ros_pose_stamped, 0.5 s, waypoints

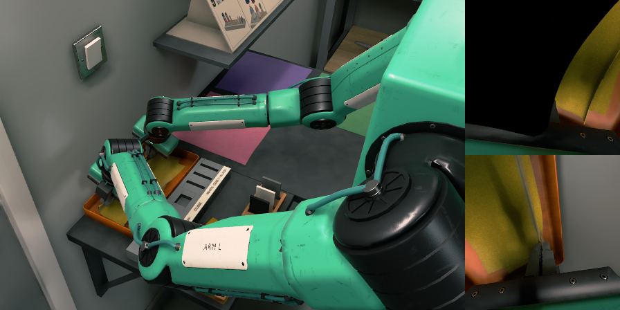R 731 -209 29, 38 -20 -90, 92 0 39, 3. L 729 -16 30, 39 -1 -92, -92 1 -39, 2. Base. Camera 104 549 947, 32 -65 -69, -89 -46 2
right_pose: {position: {x: 0.7311, y: -0.2091, z: 0.0286}, orientation: {x: 0.704, y: 0.675, z: 0.069, w: 0.208}}
right_gripper: {position: 0.0025}
left_pose: {position: {x: 0.7292, y: -0.0163, z: 0.0296}, orientation: {x: -0.688, y: 0.698, z: -0.144, w: 0.138}}
left_gripper: {position: 0.0022}
base: {forward: 0.0000, left: 0.0000, turn_left: 0.000}

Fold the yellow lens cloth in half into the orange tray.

right_pose: {position: {x: 0.7312, y: -0.2098, z: 0.0282}, orientation: {x: 0.704, y: 0.675, z: 0.069, w: 0.208}}
right_gripper: {position: 0.0085}
left_pose: {position: {x: 0.7291, y: -0.0161, z: 0.0296}, orientation: {x: -0.688, y: 0.698, z: -0.144, w: 0.138}}
left_gripper: {position: 0.0000}
base: {forward: 0.0000, left: 0.0002, turn_left: 0.000}
